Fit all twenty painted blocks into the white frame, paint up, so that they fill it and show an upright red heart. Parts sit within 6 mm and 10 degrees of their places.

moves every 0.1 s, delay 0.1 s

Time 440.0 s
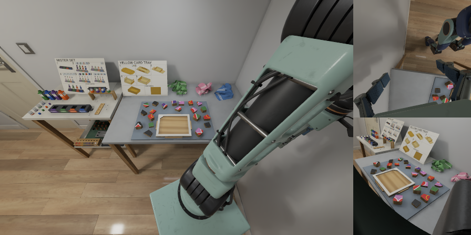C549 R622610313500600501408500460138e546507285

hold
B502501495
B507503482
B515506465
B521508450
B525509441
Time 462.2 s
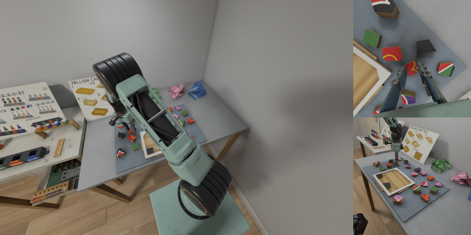C549 R423669367499600500403500524034e466541318

R539479491500523500500
R551480488500530500500
R557486488499533500500
R558494488499534500500
R558498488499535499500
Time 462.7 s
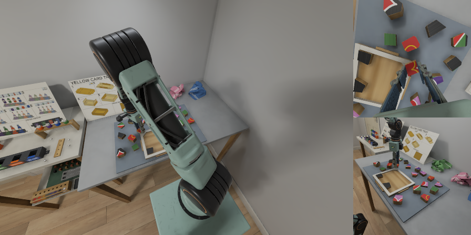C549 R444660362498600500422499562034e476527311

R554501488499532499500
R546505489500527499500
R534507492500520499500
R520507495500512499500
R508506499500505499500
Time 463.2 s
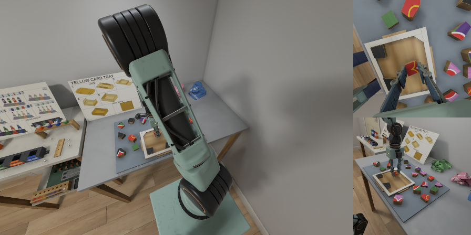C549 R470662356498600500466499594034e484520308

R502505500
R500503500
R499502500
hold
hold
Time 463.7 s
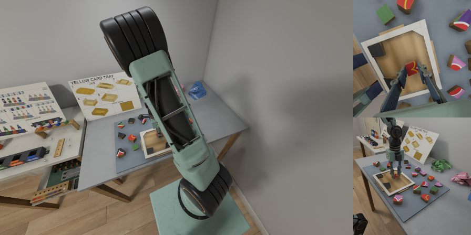C549 R472664355499600500470500595034e484521309

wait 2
R500502499499501500500
R500503498499502501500
R500505499
R501505500
R500505500
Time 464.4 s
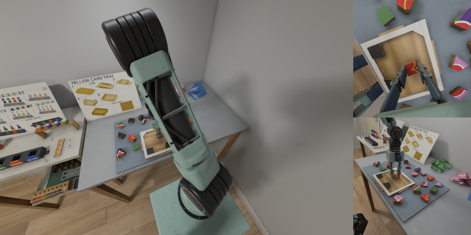C549 R472666355498600499472500596034e484522310

R500504500
R500504500
hold
R500501500
hold
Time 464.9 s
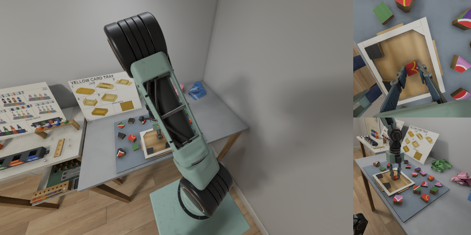C549 R472668355498600499472500596034e483523312

hold
R500500500500500500510
R500500500500500500509
hold
hold
R500497500
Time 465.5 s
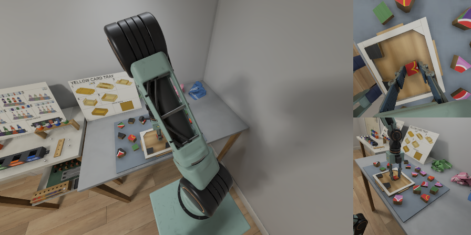C549 R472668355498600499472500596043e483523312

R500492500
R499487500
R498483500
R491485503500498500518
R479491507500494500500
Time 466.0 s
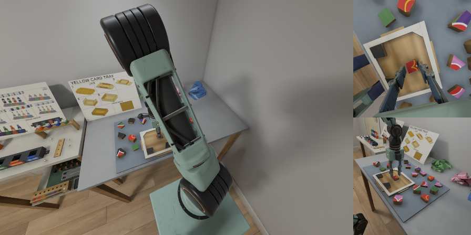C549 R472662355498600499471500596044e485520308

R465497512500491499500
R455500514500489499500
R450501515500488500500
R448500516500488500500
R448500517500487501500
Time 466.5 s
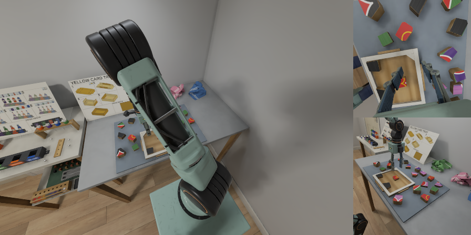C549 R450660362499600499454501589061e476525309

R448500516501487501500
R449500517501487501500
R447500516500487501500
R447501516500487500500
R449502516501488500500
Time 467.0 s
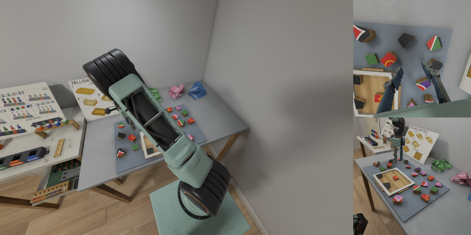C549 R422660371500600498434501575061e465539313

R452503515501489501500
R457506513501490501500
R469508509501492501500
R482508505
R492507503500498502500
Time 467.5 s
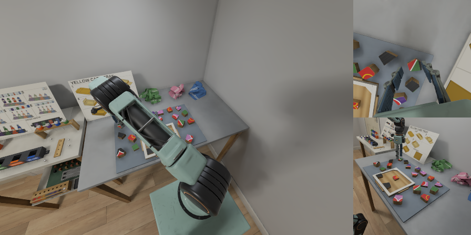C549 R400663378500600499421501562061e455558319

R498505502
R500503501
hold
R499501500
hold
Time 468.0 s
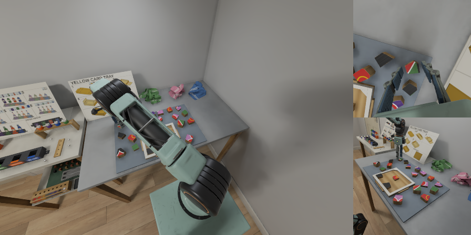C549 R399665379499600499421500561061e455561320

R500500500
hold
hold
hold
R501504501501500499500
R502508502
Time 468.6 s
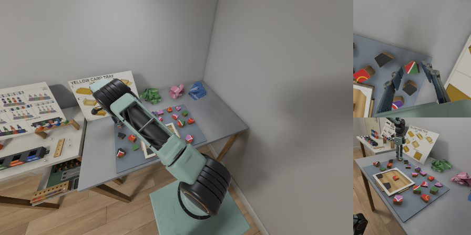C549 R399665379499600499421500561061e455561320

R502510502
R501509501
R500506500
R500503500
hold
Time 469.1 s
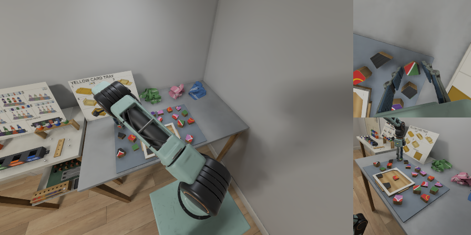C549 R400669379500600500421500561061e454563320

hold
hold
R499500500500500500460
R500500500500500500460
R500500500500500500460
R500500500500500500460
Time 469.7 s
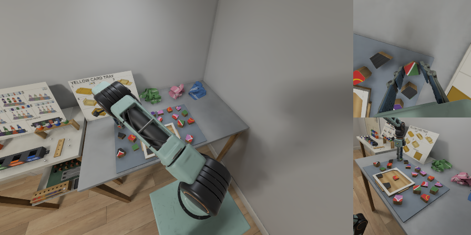C549 R400669379500600500421500561045e454564320

R500500500500500500490
R500500500500500500490
R503497499500497500490
R507491496500492500500
R518484491500481500500
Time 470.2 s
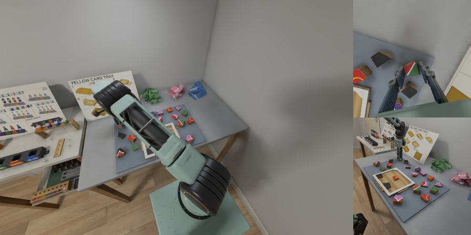C549 R401668379499600500419500558044e454563320

R531480484500467500500
R540481478499457499500
R544487475499453499500
R546494475498450499500
R545498475498451498500
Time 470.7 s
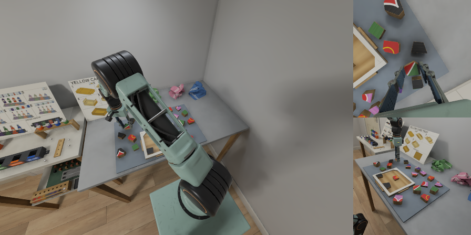C549 R419660368498600501400498491044e466540317

R545500475499451498500
R544501475499451499500
R545500475499450500500
R544500475499451500500
R544500475499451499500
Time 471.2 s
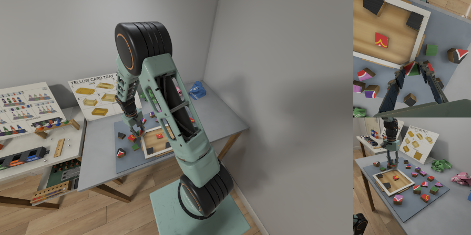C549 R443660355499600501449500414044e485525316

R544501475499451499500
R541502477499455499500
R536504479499460500500
R527505485499470500500
R515505491499483499500
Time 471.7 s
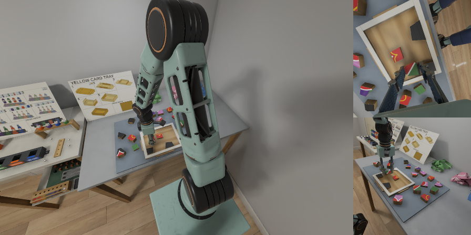C549 R465661342499600500529501404044e502518315

R506504496499493499500
R502504499
hold
R500501500
hold
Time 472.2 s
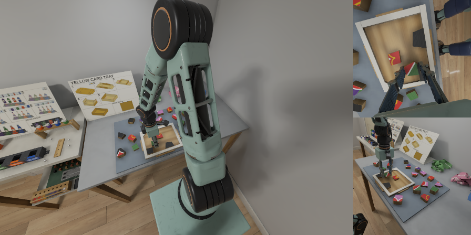C549 R468663341499600499539500408044e504518316

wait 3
R501501501501500500500
R501502502
R501503501501500500500
R500505500
R500508500
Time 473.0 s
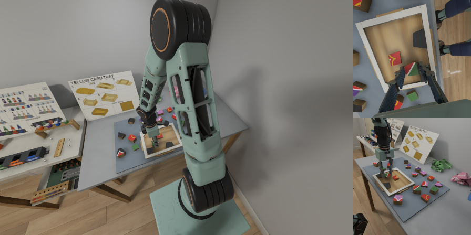C549 R468664341499600500539501408044e503518316

R500509500
R500506500
R500503500
hold
hold
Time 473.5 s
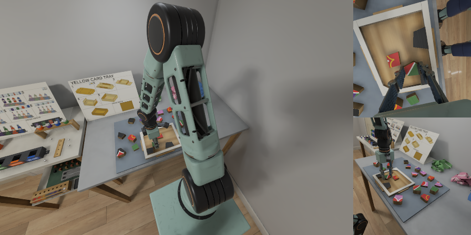C549 R468667341499600501539501408044e501520318

R500501500500500500510
R500501500500500500509
hold
hold
R500497500
